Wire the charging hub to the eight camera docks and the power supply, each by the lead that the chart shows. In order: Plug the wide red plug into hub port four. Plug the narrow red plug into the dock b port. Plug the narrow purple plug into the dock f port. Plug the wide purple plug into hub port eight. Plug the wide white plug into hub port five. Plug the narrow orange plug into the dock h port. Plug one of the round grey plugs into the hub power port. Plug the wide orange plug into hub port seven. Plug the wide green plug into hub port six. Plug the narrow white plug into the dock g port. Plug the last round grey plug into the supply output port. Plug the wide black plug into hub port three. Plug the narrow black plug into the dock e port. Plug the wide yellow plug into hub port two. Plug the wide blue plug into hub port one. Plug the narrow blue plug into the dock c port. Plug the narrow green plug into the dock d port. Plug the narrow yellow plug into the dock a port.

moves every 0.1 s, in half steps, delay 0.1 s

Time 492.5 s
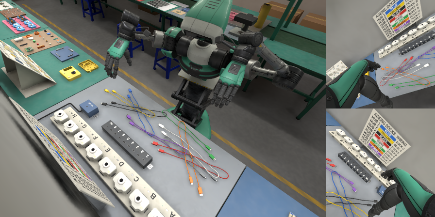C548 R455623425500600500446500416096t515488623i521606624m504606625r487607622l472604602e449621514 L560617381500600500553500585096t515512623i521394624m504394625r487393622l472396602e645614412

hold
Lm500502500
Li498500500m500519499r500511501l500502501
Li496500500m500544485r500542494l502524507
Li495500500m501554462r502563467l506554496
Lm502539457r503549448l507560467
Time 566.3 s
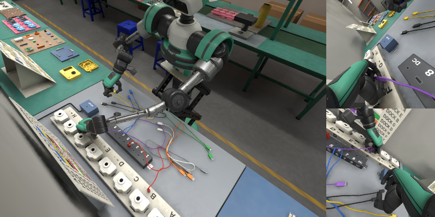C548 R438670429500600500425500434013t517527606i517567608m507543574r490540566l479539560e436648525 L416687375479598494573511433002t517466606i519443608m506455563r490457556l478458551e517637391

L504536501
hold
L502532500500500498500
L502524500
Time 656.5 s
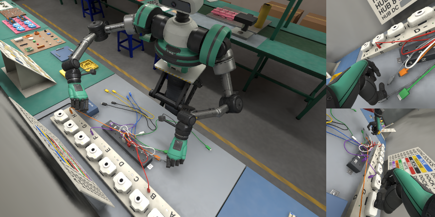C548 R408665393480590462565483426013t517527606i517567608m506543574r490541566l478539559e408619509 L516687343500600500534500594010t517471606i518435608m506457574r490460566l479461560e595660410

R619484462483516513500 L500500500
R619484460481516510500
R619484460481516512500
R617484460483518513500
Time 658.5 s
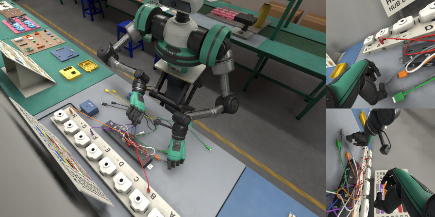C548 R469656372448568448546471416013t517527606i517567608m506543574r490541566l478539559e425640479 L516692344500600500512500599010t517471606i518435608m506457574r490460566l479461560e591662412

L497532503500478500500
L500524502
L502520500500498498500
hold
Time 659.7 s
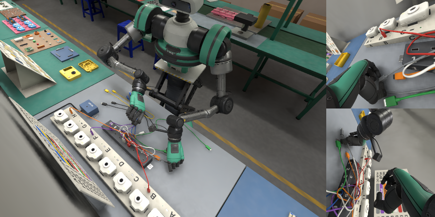C548 R469656372448568448546471416013t517527606i517567608m506543574r490541566l478539559e425640479 L515698344500600500496500600005t517467606i518438607m506457574r490460566l479461560e586666415

Lt500498500i500504501
Lt500498500i500504500
Lt500498500i500505500
Lt500501500i500501500
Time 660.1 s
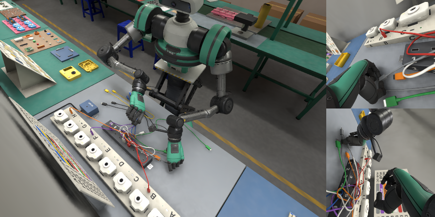C548 R469656372448568448546471416013t517527606i517567608m506543574r490541566l478539559e425640479 L515698344500600500496500600001t517465607i518441608m506457574r490460566l479461560e586666415

Lt501499498i501503499m500500499r500500499l500500499
Lt501496497i501505498m500500497r500500497l500500497
Lt501494497i501506498l501500497
Lm500500497r500500497
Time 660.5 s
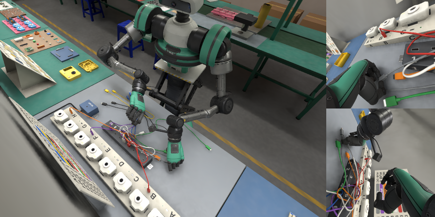C548 R469656372448568448546471416013t517527606i517567608m506543574r490541566l478539559e425640479 L515698344500600500496500600000t518465605i519442607m506456572r490460564l479461558e586666415

Lm500500497r500500497l501499497
Lm500500497r500500497
Lm500500497r500500497l500500498
Lm500500497r500500497l500500498
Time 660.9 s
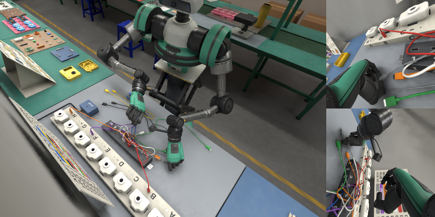C548 R469656372448568448546471416013t517527606i517567608m506543574r490541566l478539559e425640479 L515698344500600500496500600000t518464605i519443607m506456568r490460560l479460554e586666415

Rt500501500i500499499 L499502504t501492496i502508496m500500497
Rt501503499i501496498m500500498r500500499l501500499 L499496504t502486493i503514493r500499498l500499499
Rt500501500i500499500m499500500r500499500l501500500 L499486504502504502500t502483491i503516491m500499498l500499499
Rt500502500i500498500m500500499r500500499l500500499 L497468503502508509500t502483490m500499498l500499499
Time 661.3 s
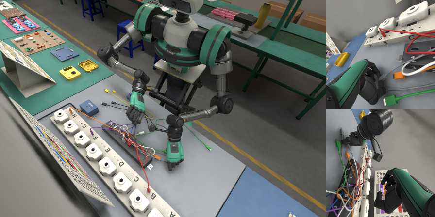C548 R469656372448568448546471416010t518529606i518565607m506543573r490540565l479539559e425640479 L515697345500600501497499600000t518464606i519443607m507456565r490459558l479459552e586666415

Rt500499501i500501501m500500501r500500501l500500501 L494456507504516517500t502482490i504517490r500499499l500499499
L491448512506526528500l500499499
L488450518509534537500r499499499e545490510
L483458521509538543500e548492514
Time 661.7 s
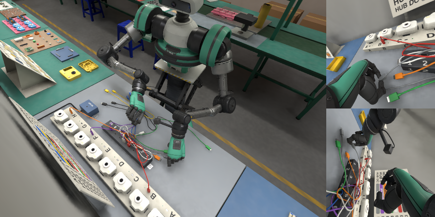C548 R469656372449568448546471416011t517528606i518566608m506543574r490540566l479539560e425640479 L513688347483598506513496599000t518464606i518443608m507455563r490458557l478458551e592664416

L480468526511542545500
L477478530513542546500
L475482529513542546500
L475486529512542548500
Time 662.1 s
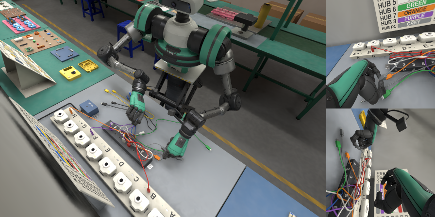C548 R469656372448568448546471416011t517528606i518566608m506543574r490540566l479539560e425640479 L507683354459588522542497591000t518464606i518443608m507455563r490458557l478458551e599664419

L477486530512542548500
L479488530513540546500
L478486528511538545500
L475486529511538545500
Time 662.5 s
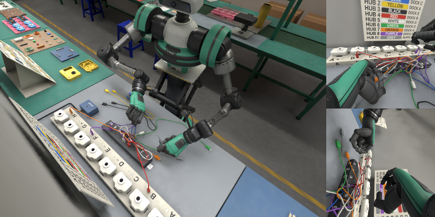C548 R469656372448568448546471416011t517528606i518566608m506543574r490540566l479539560e425640479 L503680359444573540562505578000t518464606i518443608m507455563r490458557l478458551e600664421

R504498501 L475484531513540546500
R516494503 L475484531513542546500
R535488508e510496482 L477486532512542548500
R565478514 L475486531512542548500
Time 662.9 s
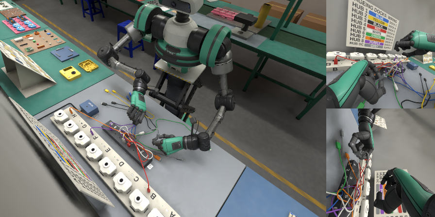C548 R472655372449568448546471416011t517528606i518566608m506543574r490540566l479539560e426640477 L497675367439547564579524557000t518464606i518443608m507455563r490458557l478458551e589668420

R586476518500498502500 L477486532511540545500
R592484520 L477486530511538543500
R577502514 L480488524509532537500
R552520507 L484490519507524526500
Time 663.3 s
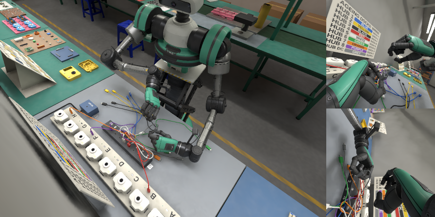C548 R487652375448568448547471417011t517528606i518566608m506543574r490540566l479539560e431641471 L494672373446527580581542540000t518464606i518443608m507455563r490458557l478458551e579668417

R531534500 L491494512503516515500
R515530499 L496498507503508507500
R508520500
hold
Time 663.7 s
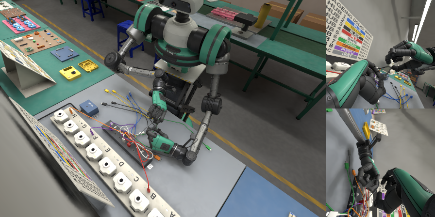C548 R492658375448568448547471416011t517528606i518566608m506543574r490540566l479539560e437645468 L492671375452520586580549534000t518464606i518443608m507455563r490458557l478458551e573667414

hold
hold
hold
R503504497505506503500
R506510491511510506500
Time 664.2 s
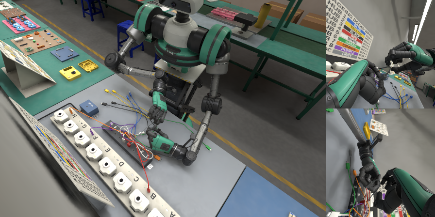C548 R493659375448568448547472416011t517528606i518566608m506543574r490540566l479539560e437645469 L492671375452520585580549534000t518464606i518443608m507455563r490458557l478458551e573667414

R511514488516516510500e537490459
R511518486520520510500
R511518486522522511500
R511518488518518510500
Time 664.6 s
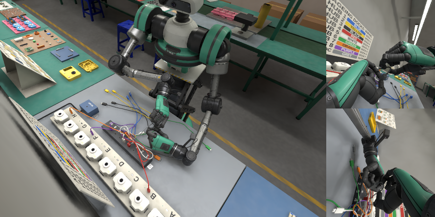C548 R494662373439570463538485409011t517528606i518566608m506543574r490540566l479539560e444644462 L492671375452520585580549534000t518464606i518443608m507455563r490458557l478458551e573667414

R506518493513512507500
R503520497507506504500 Lt502481488i504518488m500499499r500499499
R498518500
R498514500
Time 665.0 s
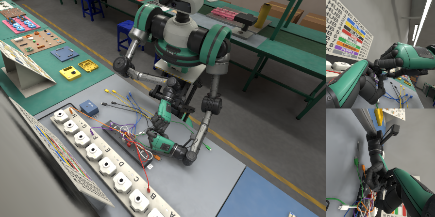C548 R495666372433569474531494405011t517528606i518566608m506543574r490540566l479539560e451643457 L492671375452519585580549534000t517464606i518444608m507455563r490457556l478458551e573667414

R498510500m500501501
hold
Rm500501502
Rm500500502
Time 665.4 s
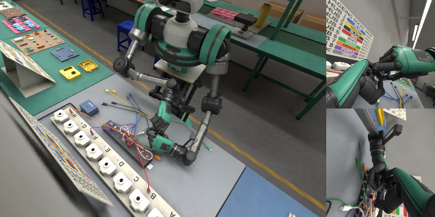C548 R495667372433570474531494405012t517528607i518566608m506544573r490540566l479539560e451644457 L492671375452519586580549534000t516464606i519444608m507454562r490457556l478458551e572667414

L500498500
Rt500503500i500497500m500500501
Rt500505500i500495500
Ri500495500
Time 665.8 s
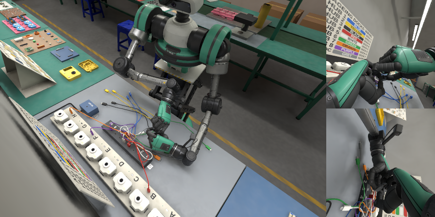C548 R495667372433570474531494405009t518530607i518565608m506543574r490540566l479539560e451644457 L492671375452519586580549534000t516464606i519444608m507454562r490457556l478458551e572667414

Ri501495500
Ri501495500
Rt500502500i500497500
Rt500503500i500501500
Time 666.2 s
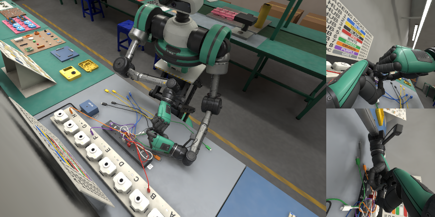C548 R495667372433570474531494405003t517533607i519559608m506543574r490540566l479539560e451644457 L492671375452519586580549534000t515464606i519444608m507454562r490457556l478458551e572667414

Rt500503500
Rt500503500
Rt500498499i500499499
Rt501506496i501491496m500500498r500500498l500500498
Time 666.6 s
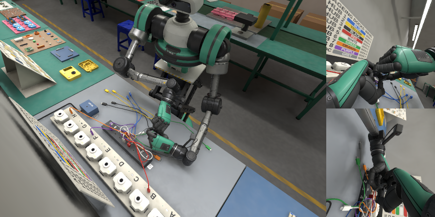C548 R495667372433570474531494405001t517536607i518561608m506544574r490540566l479539560e451644457 L492671375452519585580549534000t515464606i519444608m507454562r490457556l478458551e572667414

Rt502514491i503484491m500500497r500500497l501500497
Rt503520487i504480487m500500497r500500497
Rm500500497r500500497l501501497
Rt503520487m500500497r500500497
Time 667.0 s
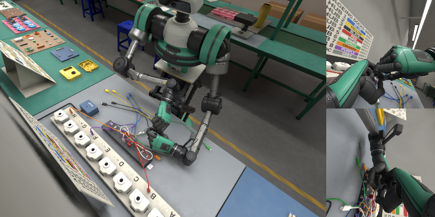C548 R494667372433570474531494405000t518536606i519558607m506543571r490540563l479539557e451644457 L492671375452519585580549534000t515463606i519444607m507454562r490457556l478458551e572667414

Rt503521486m500500497r500500497l500500498
Ri504481487m500500497r500500497l500500498
hold
Ri504480487m500500497r500501497l500501498 Lt504483490i503515491m500501501r500500501
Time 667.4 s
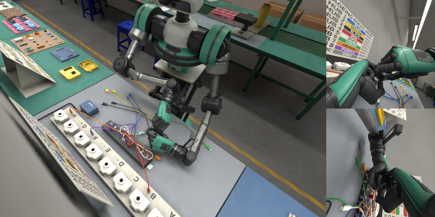C548 R495667372433570474531494405000t518537606i519558607m506543567r490540560l479540554e451644457 L492671375452519585580549534000t515463606i519444607m507454562r490457556l478458551e572667414

Lt503493496i501506496m500501505r500502503l500500502
Lt502503500i499495499m500500507r500501505l501503505
Rt503522485m500501498r499501499l500501499 Lt502507500i499491500m500501510r500501505l501504506
Lt502508501i499491501l501502506
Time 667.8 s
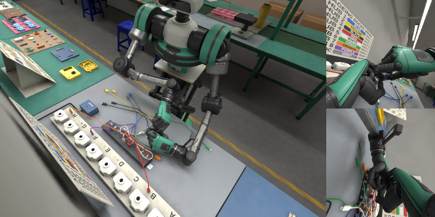C548 R495667372433570474531494405000t518536607i519557608m506544565r490541557l479541552e451644457 L492671375452519585580549534002t516466606i518441607m507455568r490459560l479460555e572667414

Li499493501r500500502
Ri504479486m500501499r500501499l500501499 Lt500502500r500500502
Lr500500502
Lt500499499r500500502
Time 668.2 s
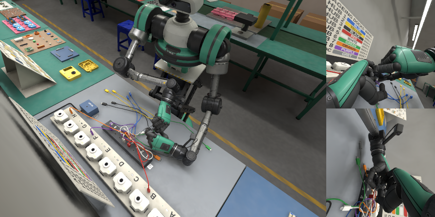C548 R494667372433569474531494405000t518536607i519557608m506545563r490542556l478542551e451644457 L492671375452520585580549534012t518472607i517433608m507456574r490459564l479461559e573667414

Lt500499500i500501501
L500500500i500501500r500501501
L500500498i500501500r500501501
L504502489i500501500
L508504471i500501500
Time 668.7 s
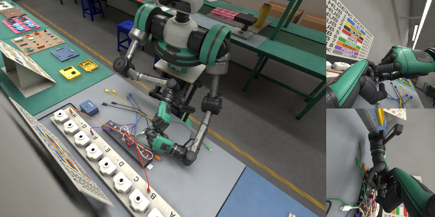C548 R494667372433569474531494405000t518536607i519557608m506545563r490542556l478542551e451644457 L492671375452520585580549534011t518471607i517434608m507456574r490460566l479461559e572667414

L511508457
L513510450
R500500500500502500500 L511508459
L507502479
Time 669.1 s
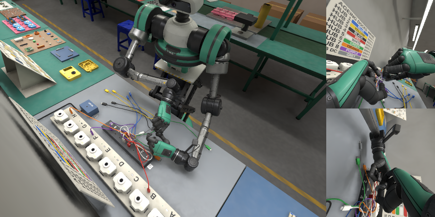C548 R494667372433569474531494405000t518536607i519557608m506545563r490542556l478542551e451644457 L494673366452519585580549534010t518471607i517434608m507456574r490460566l479461559e569662406

hold
hold
hold
R489498504499504496500 L505496497495496495500t500501500
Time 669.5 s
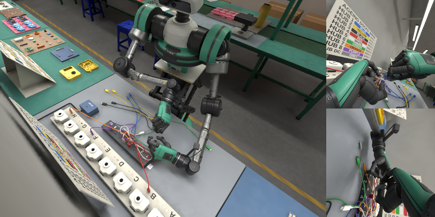C548 R494667372433569474530494405000t518536607i519557608m506545563r490542556l478542551e451644457 L495673365452520585580549534010t518471607i517434608m507456574r490460566l479461559e569661405

R472498506498510491500 L512490490490492488500
R448498513496522481500 L526478485482486478500
R428498519494532472500 L533470480476482468500
R411498522491538467500e458516544 L535468481470478461500
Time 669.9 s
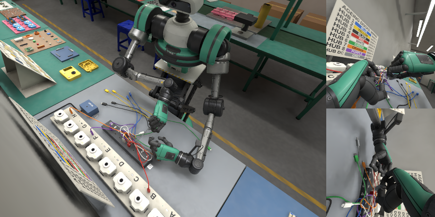C548 R488667374437575479520490403000t518536607i519557608m506545563r490542556l478542551e447647462 L498671363449532580583543535011t517472607i517434608m507456574r490460566l479461559e578662407

R403496524491542465500 L530472484466474456500
R399496523491542463500 L522478492464474456500
R398498525491542463500 L513486499466474456500
R401498524489544463500 L508490502468474458500
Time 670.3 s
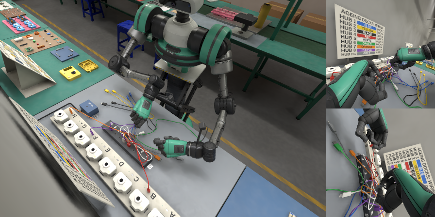C548 R469667379454588489489482402000t518536607i519557608m506545563r490542556l478542551e439650472 L504667359452564560587527542011t518472607i517434608m507456574r490460566l479461559e592660409

R401496524489544463500e472512547 L506492501468476460500
R405496525491542463500e472508543 L505492503466476458500
R407498523493540466500 L505492503466474456500
R413506522493538468500 L505490503466474456500
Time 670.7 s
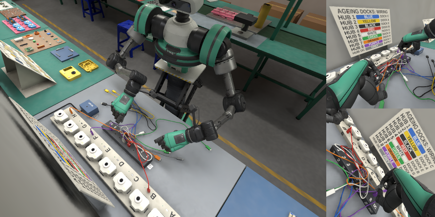C548 R453667384473596493460482410000t518536607i519557608m506545563r490542556l478542551e435652479 L505667359463584539585514551011t518472607i517434608m507456574r490460566l479461559e600656409

R420516520492536472500 L505490503466474458500e509476479
R435534517493530476500 L503492503466476458500e494482478
R452546512496522481500 L503494503469478463500
R467550509497516485500 L503494503478482471500
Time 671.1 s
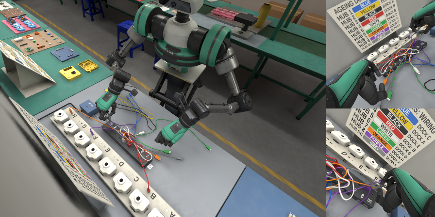C548 R438670388492599492436489424000t518536607i519557608m506545563r490542556l478542551e433654487 L507666359486598513577503563011t518472607i517434608m507456574r490460566l479461559e602651405

R480546506498512491500 L503496503486488481500
R491534502
R498520502
R500508500500500500500
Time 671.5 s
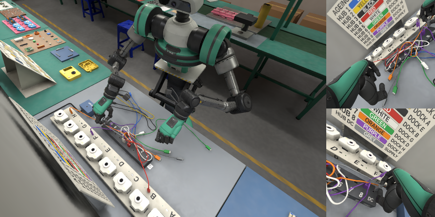C548 R433680389498600491430493429000t518536607i519557608m506545563r490542556l478542551e434657491 L508665359500600500572500570011t518472607i517434608m507456574r490460566l479461559e600650402

hold
R500500500
hold
hold
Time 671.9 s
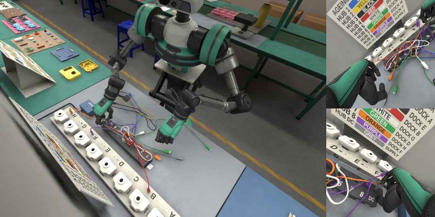C548 R433681389499600491430493429000t518536607i519557608m506545563r490542556l478542551e434657491 L508665359500600500572500570011t518472607i517434608m507456574r490460566l479461559e600650402

R498506502502506502500
R497512503503512503500
R500516502503512503500
R500516502504510501500
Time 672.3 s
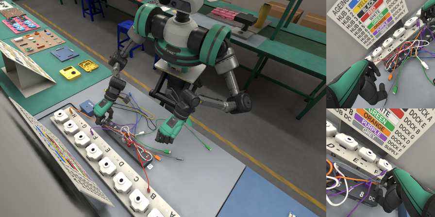C548 R433683389497600493426493433000t518536607i519557608m506545563r490542556l478542551e435658490 L508665358500600500572500570011t518472607i517434608m507456574r490460566l479461559e600650402

R498514502502508500500
R500512502500506500500
R500510500500492500500
R498510500500478500500
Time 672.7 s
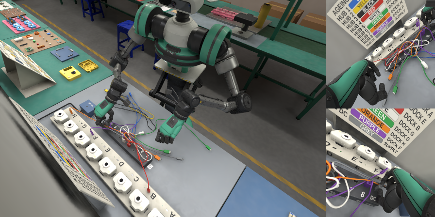C548 R433684389496600493423493436000t518536607i519557608m506545563r490542556l478542551e436658490 L508665359500600500572500570011t518472607i517434608m507456574r490460566l479461559e600650402

R498510500500486500500
R500510502500502500500
R500510500502508498500
hold
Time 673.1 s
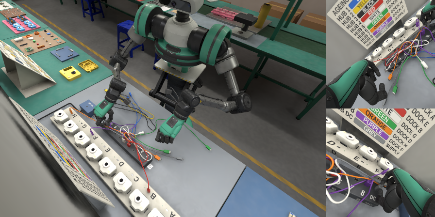C548 R433685389497600493427493432000t517536606i519557608m506545563r490542556l478542551e435658491 L508665359500600500572500570011t518472607i517434608m507456574r490460566l479461559e600650402

R500508500502502500500
hold
R500508500500500500500
hold
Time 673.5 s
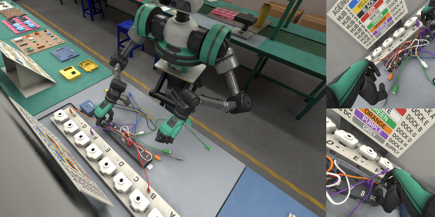C548 R433685389496600493426493433000t517536606i519557608m506545563r490542556l478542551e435658491 L508665359500600500572500570011t518472607i517434608m507456574r490460566l479461559e600650402

hold
hold
R500514500
R500522500502500500500
R500528500
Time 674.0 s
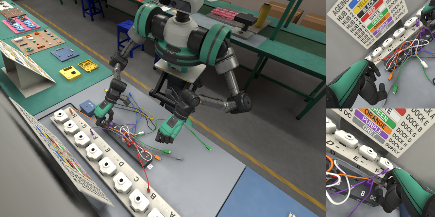C548 R433685389496600493427493432000t517536606i519557608m506545563r490542556l478542551e435658491 L508665359500600500572500570011t518472607i517434608m507456574r490460566l479461559e600650402

R500530500e497502503
R500532500
R500528500
hold
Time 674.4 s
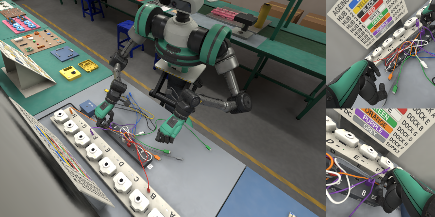C548 R433686389496600493427492433000t517536606i519557608m506545563r490542556l478542551e435658491 L509665359500600500572500570011t518472607i517434608m507456574r490460566l479461559e600650402

hold
hold
hold
hold
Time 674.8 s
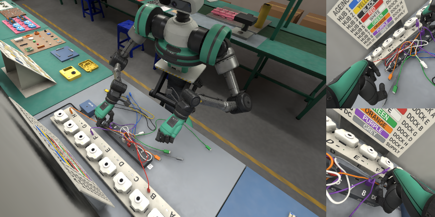C548 R433686389496600492427492433000t517536606i519557607m506545562r490542556l478542551e435658491 L509665359500600500572500570011t518472607i517434608m507456574r490460566l479461559e600650402

hold
hold
R500522500t503522487i503481487 L496514489502494500500t500501500i500499500
R500516500502500500500t502513493i502489493m500499504r500499502l501498502 L492528482503486503500
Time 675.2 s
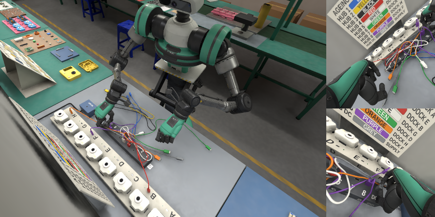C548 R433686389496600492427492433000t517536606i519557607m506545562r490542556l478542551e435658491 L509666359499600500571500570012t518472607i517434608m507456574r490460566l479461559e600650402

R500508500t500500499i499502498m500498508r500498507l501497504 L486554468507474508500
R500502500500500500500t500492502i498509500m500500508r500498509l501498507 L484572460508466512500
R500496500t500491501i497510501m500500507l500499506 L485580456507462514500
R498492502t500491502i497509502m500500508 L486574460505464513500
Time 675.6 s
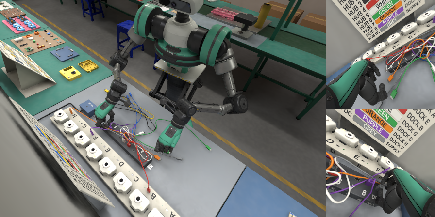C548 R433686389496600492426492433009t518530606i519564607m506544571r490540565l479539558e435658491 L505678351492600505555500584013t517473607i517433608m507456574r490460566l479461559e596656405

R497482505t500497500r500500501l500500502 L488556471504472509500
R492470507t499500500i498504501m500500505 L492540480505480507500
R487448512t500501500 L494520489
R484430517500498502500t500501500i499501501m500500499
